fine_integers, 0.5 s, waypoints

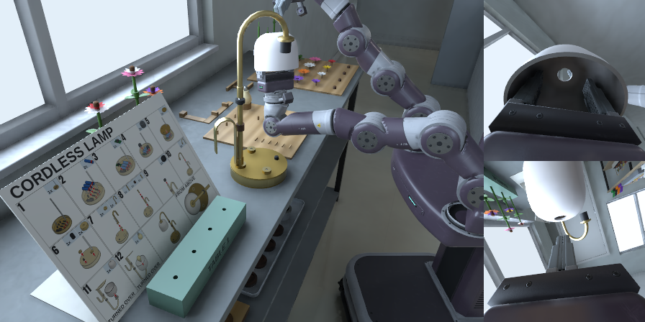R 532 -187 1191, 33 88 -33, -90 40 17, 0. L 545 -136 1108, 5 -23 97, -88 -47 -6, 75. Base. Camera 637 920 1421, 0 -84 -55, -100 0 0
53217,-18748,119132,-10043,17613,9221,0,54526,-13618,110784,1970,-2058,20515,7456,0,0,0

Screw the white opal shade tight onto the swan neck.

53217,-18748,119132,-9994,17643,9169,481,50530,-11610,110784,2354,-844,14086,7979,13,-16,2
